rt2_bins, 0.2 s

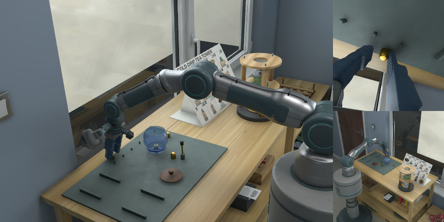R 824 132 29, 24 3 -97, -14 99 0, 36. Base. Camera -194 1115 946, 52 -72 -46, -82 -57 -4

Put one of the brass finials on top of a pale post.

0 128 127 127 128 128 128 153 128 128 128
